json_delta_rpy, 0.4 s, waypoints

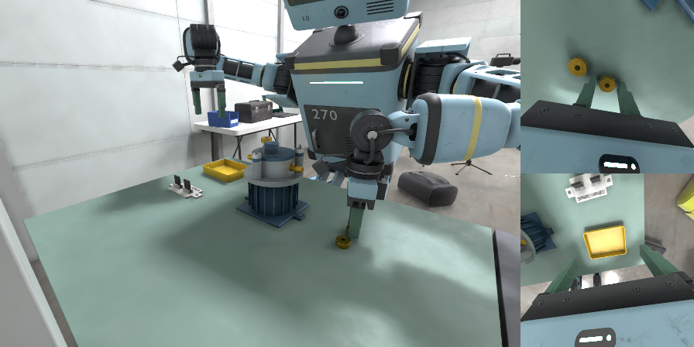R 429 -296 222, 0 0 -100, 0 -100 0, 110. L 452 202 17, 1 -1 -100, -93 -36 -1, 38. Base. Camera 915 335 311, -71 -61 -36, -65 76 -1

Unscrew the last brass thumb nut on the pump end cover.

{"left": {"position": {"x": -0.8, "y": -1.5, "z": 113.5}, "rotation": {"roll": 0.6, "pitch": -0.3, "yaw": -23.0}}, "base": {"forward": 0.0, "left": -0.1, "turn_left": 0.0}}
